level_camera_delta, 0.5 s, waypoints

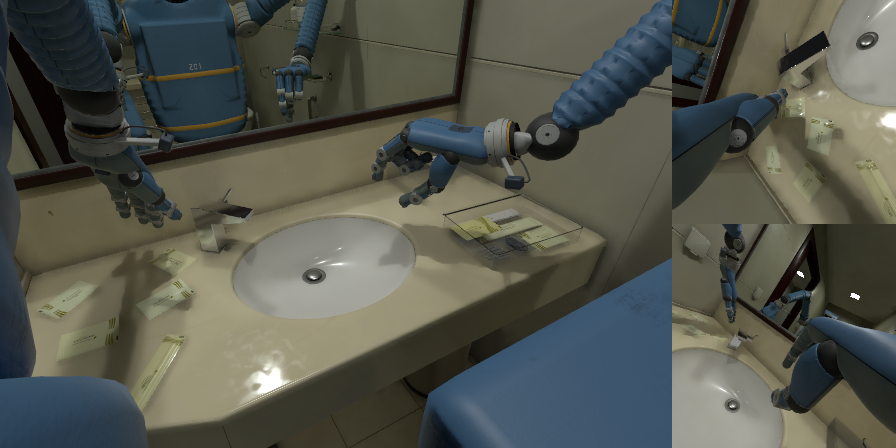R 115 372 733, -49 82 30, -70 -57 43, 33, tips 26 34 198, 27 116 199, 11 70 119, -19 65 107. L -441 408 575, -28 87 -41, 16 -38 -91, 43, tips 92 -165 118, 46 -225 160, 8 -245 163, -30 -231 155. Camera 557, -2 54 84, 100 4 0

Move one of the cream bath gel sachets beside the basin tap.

R500500500500500500500t500500500i500500500m500500500r500501500 L500590496501501500501t500500501i501496494m500500499r500501500
